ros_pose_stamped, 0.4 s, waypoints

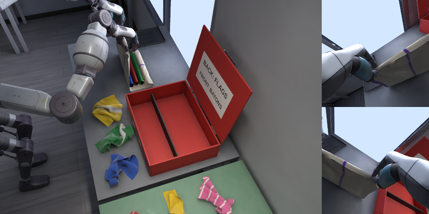R 847 -63 276, 1 0 -100, 100 1 1, 0, tips 21 54 151, 30 69 154, 6 67 152. L 845 198 247, 1 1 -100, -100 0 -1, 0, tips 22 -52 150, 29 -72 154, 6 -67 151. Base. Camera 635 -1239 1254, 20 59 -78, 95 -32 0
right_pose: {position: {x: 0.8467, y: -0.0630, z: 0.2758}, orientation: {x: 0.702, y: 0.712, z: 0.004, w: 0.004}}
right_gripper: {position: 0.0000}
right_thumb: {thumb_x: 0.0213, thumb_y: 0.0537, thumb_z: 0.1506}
right_index: {index_x: 0.0303, index_y: 0.0690, index_z: 0.1540}
right_middle: {middle_x: 0.0063, middle_y: 0.0669, middle_z: 0.1517}
left_pose: {position: {x: 0.8446, y: 0.1975, z: 0.2467}, orientation: {x: -0.707, y: 0.707, z: -0.001, w: 0.007}}
left_gripper: {position: 0.0000}
left_thumb: {thumb_x: 0.0219, thumb_y: -0.0525, thumb_z: 0.1505}
left_index: {index_x: 0.0288, index_y: -0.0719, index_z: 0.1541}
left_middle: {middle_x: 0.0060, middle_y: -0.0665, middle_z: 0.1515}
base: {forward: 0.0000, left: 0.0000, turn_left: 0.000}

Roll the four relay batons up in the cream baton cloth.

right_pose: {position: {x: 0.8468, y: -0.0633, z: 0.2758}, orientation: {x: 0.703, y: 0.712, z: 0.004, w: 0.004}}
right_thumb: {thumb_x: 0.0246, thumb_y: 0.0750, thumb_z: 0.1412}
right_index: {index_x: 0.0291, index_y: 0.0503, index_z: 0.1460}
right_middle: {middle_x: 0.0059, middle_y: 0.0636, middle_z: 0.1503}
left_pose: {position: {x: 0.8444, y: 0.1975, z: 0.2464}, orientation: {x: -0.707, y: 0.707, z: -0.001, w: 0.007}}
left_thumb: {thumb_x: 0.0243, thumb_y: -0.0735, thumb_z: 0.1414}
left_index: {index_x: 0.0288, index_y: -0.0518, index_z: 0.1461}
left_middle: {middle_x: 0.0059, middle_y: -0.0637, middle_z: 0.1497}
base: {forward: -0.0001, left: 0.0000, turn_left: 0.000}
